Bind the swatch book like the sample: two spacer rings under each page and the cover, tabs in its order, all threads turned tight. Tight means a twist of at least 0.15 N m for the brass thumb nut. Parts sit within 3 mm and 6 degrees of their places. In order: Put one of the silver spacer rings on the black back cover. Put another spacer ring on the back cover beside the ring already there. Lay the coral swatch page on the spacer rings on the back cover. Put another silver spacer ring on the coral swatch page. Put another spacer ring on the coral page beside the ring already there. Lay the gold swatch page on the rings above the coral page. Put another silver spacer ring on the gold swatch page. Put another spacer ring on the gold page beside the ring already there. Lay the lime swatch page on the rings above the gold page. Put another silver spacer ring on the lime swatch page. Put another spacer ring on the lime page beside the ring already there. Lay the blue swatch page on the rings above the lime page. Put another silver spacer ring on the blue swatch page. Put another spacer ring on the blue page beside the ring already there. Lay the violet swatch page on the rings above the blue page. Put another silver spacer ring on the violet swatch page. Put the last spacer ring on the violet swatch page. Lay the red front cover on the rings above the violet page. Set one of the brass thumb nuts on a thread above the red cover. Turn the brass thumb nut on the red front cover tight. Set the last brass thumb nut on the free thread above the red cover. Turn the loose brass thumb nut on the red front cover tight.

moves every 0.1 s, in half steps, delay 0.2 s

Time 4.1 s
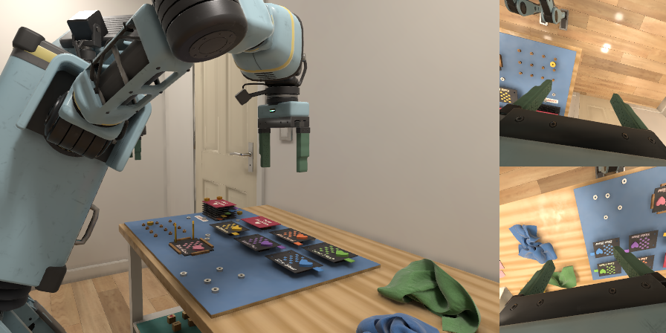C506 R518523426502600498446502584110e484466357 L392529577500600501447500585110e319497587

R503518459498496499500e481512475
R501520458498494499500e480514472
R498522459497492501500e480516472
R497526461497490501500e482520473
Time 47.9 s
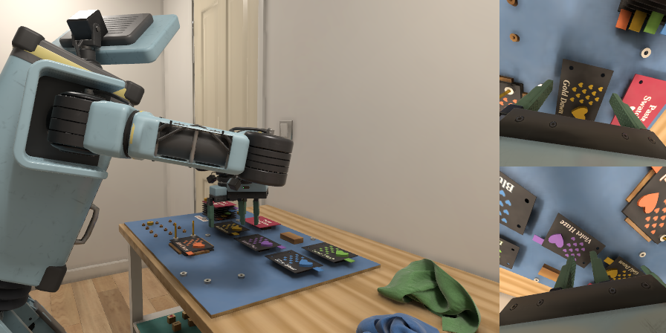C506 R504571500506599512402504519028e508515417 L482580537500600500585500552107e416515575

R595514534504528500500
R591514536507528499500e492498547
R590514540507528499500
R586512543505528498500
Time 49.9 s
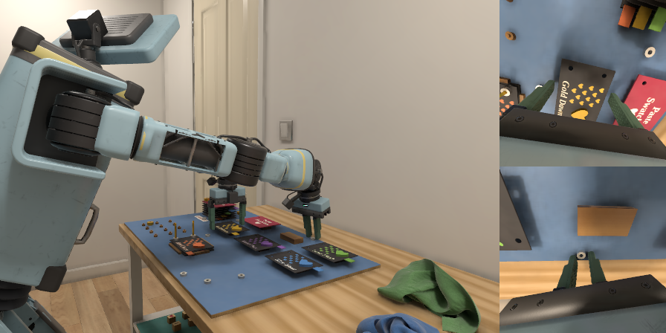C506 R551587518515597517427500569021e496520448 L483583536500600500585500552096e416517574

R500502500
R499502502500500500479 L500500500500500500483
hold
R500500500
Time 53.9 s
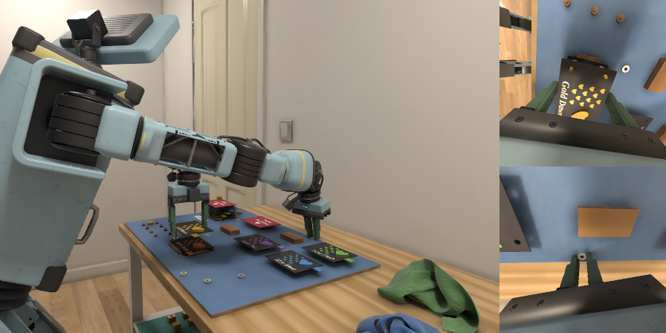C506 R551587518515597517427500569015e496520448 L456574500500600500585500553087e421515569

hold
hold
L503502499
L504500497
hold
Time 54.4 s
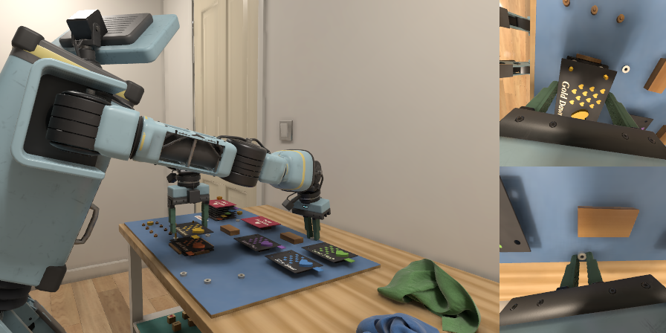C506 R551587518515597517427500569015e496520448 L456574500500600501585499553087e422514569

hold
L498502499
L496502500
L495500502
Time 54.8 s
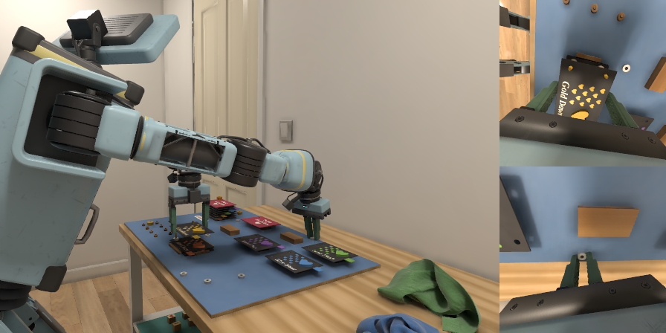C506 R551587518515597517427500569015e496520448 L457574500500600500585500553087e422515569

L495500502
L499502502
L503502499
L503502499
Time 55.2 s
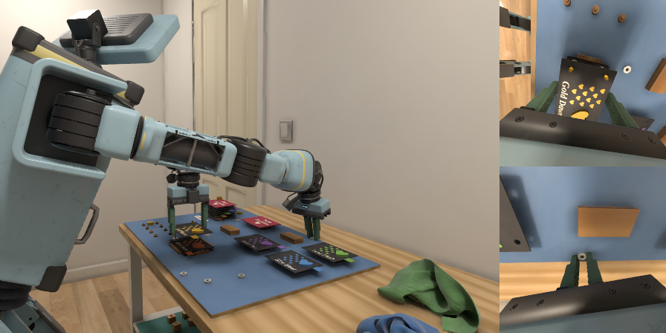C506 R551587518515597517427500569015e496520448 L456574500500600500585500553087e421515569

hold
hold
hold
L500512500
L500524500
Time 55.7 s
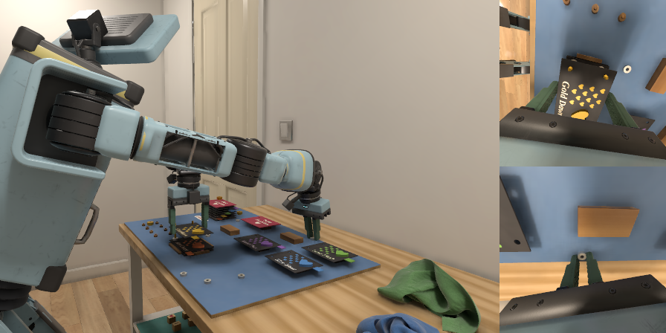C506 R551587518515597517427500569015e496520448 L456575500500600501585500553087e421515569

L500532500
L500532500
L498526499
L500516500500502500513
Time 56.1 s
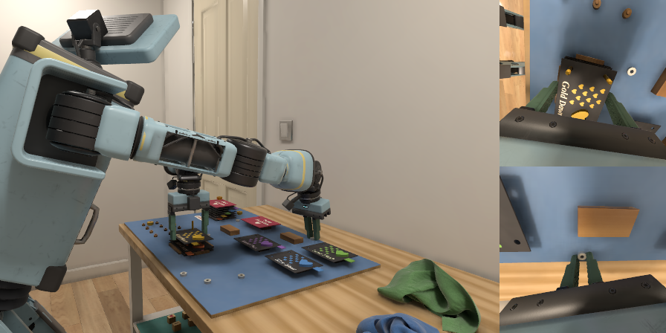C506 R551587518515597517427500569015e496520448 L456581500500600500585500553087e421518568

hold
hold
hold
hold
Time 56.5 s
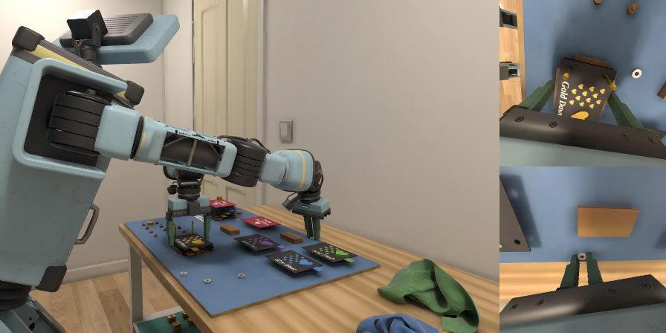C506 R551587518515597517427500569015e496520448 L456583500500600500585500552100e421520568

hold
R496486500500492500500 L500484500502504501500
R488470501500484500500 L500464500503508499500
R467460499500476500500 L503440504503514499500
R441460498500472500500e532488440 L505426513504518500500
R419470496500468500500e528490438 L512428539504520500500
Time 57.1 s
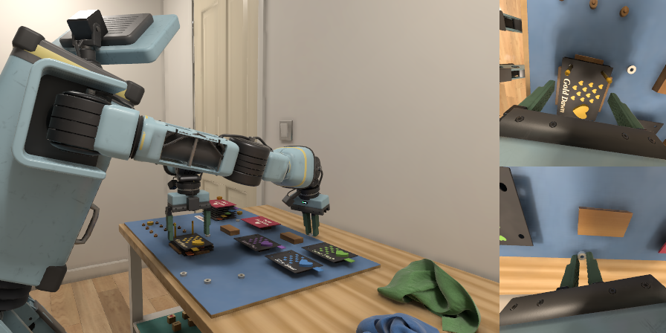C506 R549583518514597518422500563015e498519446 L456578500500600502587499549100e421517568

R409482495500466500500 L520444568504520502500
R403488497499464502500 L526468591504520502500
R404490499499464502500 L526488600504520500460
R404490499499466502500 L527500603506522501460e459482538
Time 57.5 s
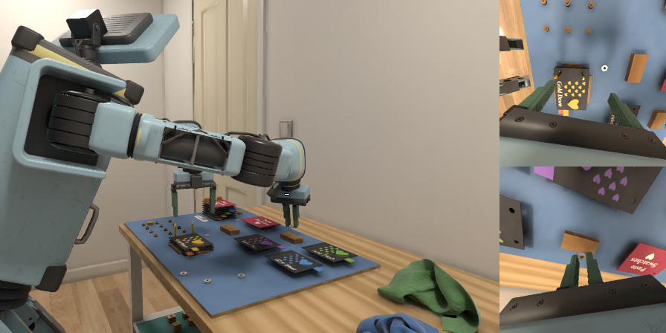C506 R531577517510597521409501542015e504518433 L460564511500600505594498535100e419507573

R403490497500466500500 L527504603506522501460
R403488497500464500500 L527506603504522500460
R405488498499464502500e502494496 L527506603505522498467
R405490498499466502500e500494504 L527506603507520499500
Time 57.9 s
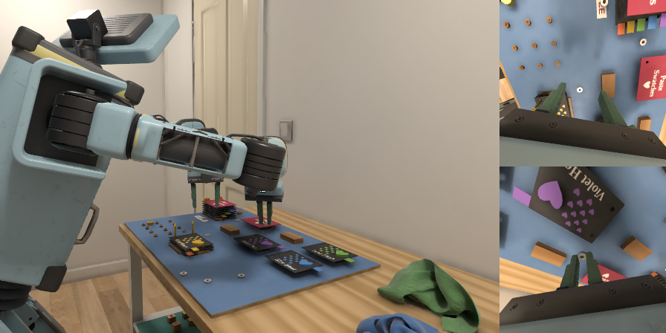C506 R507574517504597523401501513015e505519427 L467564536501600508599498517047e408504583

R404490499500466500500e498498508 L527506603506520501500
R405490498500466500500e497500514 L525508602506522501500
R405488498499466502500 L525506602506522501500
R403488497499464502500 L528506601504522500500
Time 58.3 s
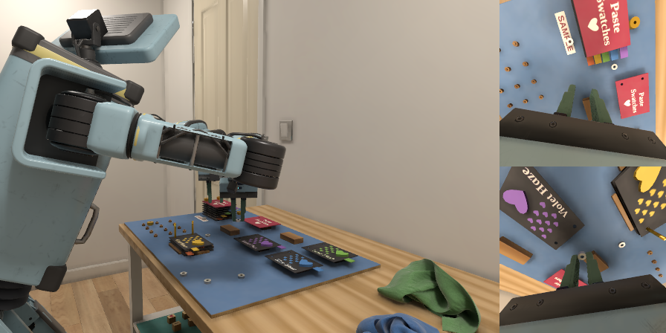C506 R487572516498597523401501487015e505518428 L473565558502599512600497501028e402503586

R405490498500464500500 L527506603505522498500
R413492499500468500500 L525506602507522499500
R422490499500470500500 L526504600506522501500
R441492498500474500500 L528506601504522500500e512498493
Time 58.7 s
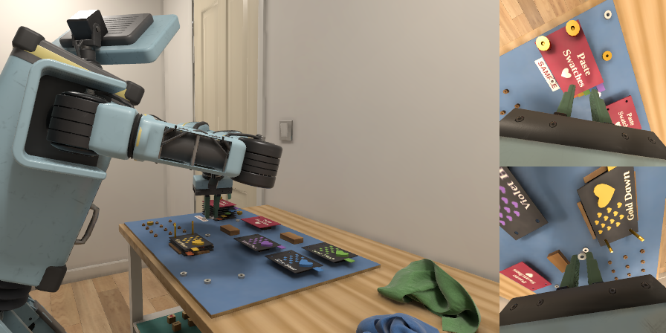C506 R466570516492597521408500462015e503519434 L479566581505599515599498485028e401504587

R461496498499480502500 L528510601504522500500
R478498500499490502500 L527516598507522499500
R491500500500496500500 L525528590507522499500
L521540575506520501500
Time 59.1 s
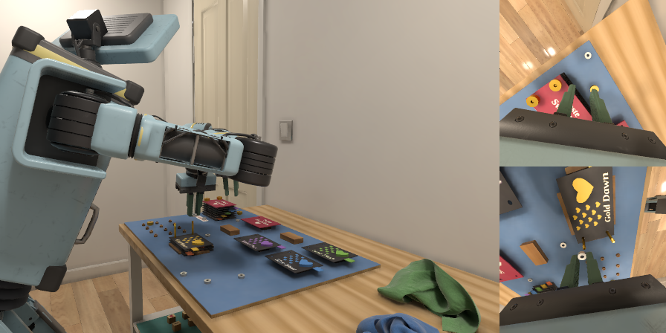C506 R456569515488597519414500448015e502519438 L485569603507598517595499468028e405505585

L515552556506518501500
R500500500 L510548529504516500500
L505538513503512499500
L504524502503508499500
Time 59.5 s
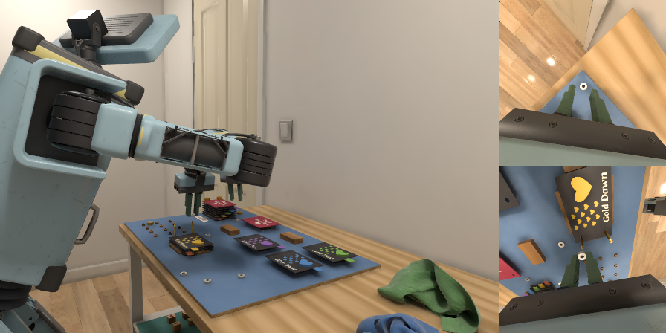C506 R456569515488597519415500448015e502519438 L488579616509598519590500456028e412512579

L502512501
hold
hold
L501500498
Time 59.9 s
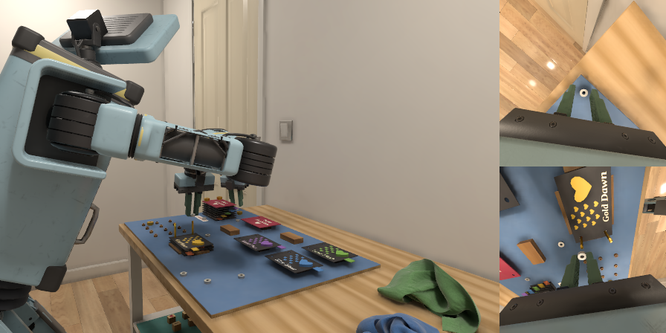C506 R456569515488597519415500448015e502519438 L489582616510597520588500453028e412514578

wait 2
R501508494 L502510496
R503516490 L505518494500500500493
R502518492 L504516496
R502514496 L503504499500500500479
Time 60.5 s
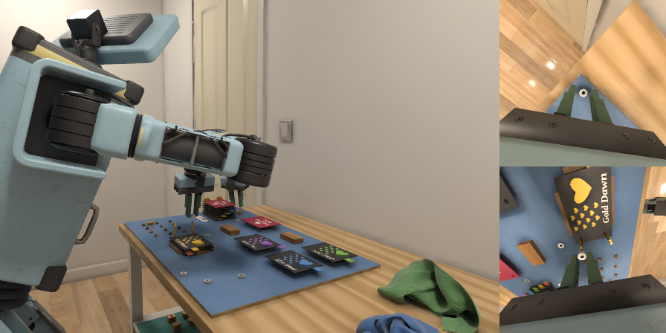C506 R456570514488597519415500448015e502520437 L489584615510597520588500453021e413515577

R500514500
R500516500e500500500
R500524500
R500528500
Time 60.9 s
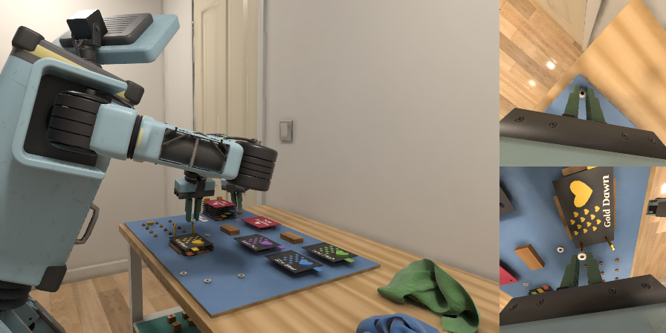C506 R456574514488597519415500448015e502521436 L490585615510597520588500453013e413515577

R500534500
R502532501
R500526500
R498516499500500500513
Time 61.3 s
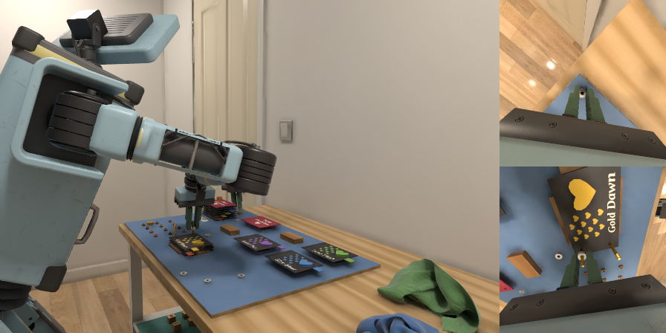C506 R457580514488597519415500447015e501524436 L490585615510597520588500453013e413515577

R500506500
hold
hold
hold
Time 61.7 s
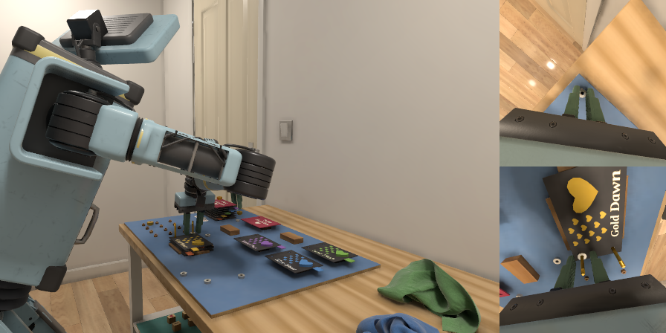C506 R456583514488597519415500447028e501525436 L490585615510597520588500453013e413515577

hold
R500484500 L499486497501496498500
R503466499498500499500 L497468492501490498500
R511446496496500498500 L494446481500484500500
R524438492495500497500 L486438464497480501500e473456527
R554450485496500496500 L478442440498478499500
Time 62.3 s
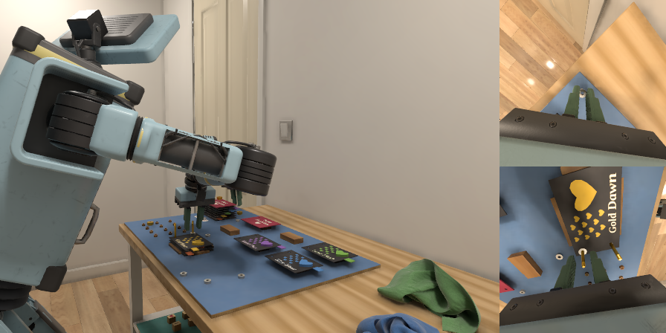C506 R457576514489598518415500448028e502522436 L489578613509597521591500459013e411511580

R578472478495500497500 L470456421500478500500
R591490474495500497500 L467470408499478502500
R594500473495500497540e517482453 L466484403497476501500
R594504473496500498540 L464494402497476501500
